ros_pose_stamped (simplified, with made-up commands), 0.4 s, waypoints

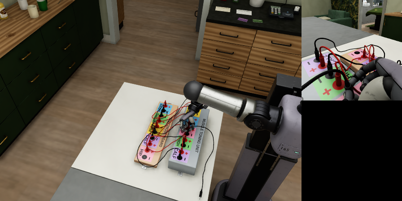R 20 -441 101, 64 39 -66, 53 -85 0, 2, tips 12 28 91, 15 47 93, 6 38 52, -9 36 47. Base. Camera 916 -309 1185, -67 -26 -69, -37 93 1
pose: {position: {x: 0.0200, y: -0.4413, z: 0.1013}, orientation: {x: -0.877, y: -0.251, z: -0.394, w: 0.111}}
gripper: {position: 0.0022}
thumb: {thumb_x: 0.0124, thumb_y: 0.0278, thumb_z: 0.0908}
index: {index_x: 0.0152, index_y: 0.0470, index_z: 0.0932}
middle: {middle_x: 0.0055, middle_y: 0.0383, middle_z: 0.0522}
ring: {ring_x: -0.0087, ring_y: 0.0361, ring_z: 0.0467}
base: {forward: 0.0000, left: 0.0000, turn_left: 0.000}

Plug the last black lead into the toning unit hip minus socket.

pose: {position: {x: 0.0198, y: -0.4412, z: 0.1017}, orientation: {x: -0.877, y: -0.251, z: -0.395, w: 0.112}}
gripper: {position: 0.0003}
thumb: {thumb_x: 0.0165, thumb_y: 0.0421, thumb_z: 0.0837}
index: {index_x: 0.0189, index_y: 0.0330, index_z: 0.0833}
middle: {middle_x: 0.0055, middle_y: 0.0383, middle_z: 0.0523}
ring: {ring_x: -0.0087, ring_y: 0.0360, ring_z: 0.0466}
base: {forward: 0.0001, left: -0.0003, turn_left: 0.000}
